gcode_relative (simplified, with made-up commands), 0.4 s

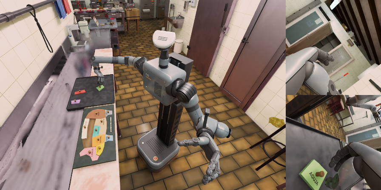R 336 -599 66, 46 16 -87, -22 97 7, 25, tips 17 26 124, 25 67 125, 6 67 125, -13 40 67. L 396 504 436, 97 -18 17, -16 -98 -12, 96, tips 17 13 122, 29 -106 123, 6 -107 125, -18 -107 121. Base. Camera 638 558 874, -45 -60 -66, -80 60 -1

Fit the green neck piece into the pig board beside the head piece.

T1 G91 G1 X-0.2 Y-1.0 Z-18.0 A0.0 B0.0 C0.0 S22.9
T1 M100 (thumb) -0.1 1.2 0.0
T1 M100 (middle) 0.0 -1.1 0.0
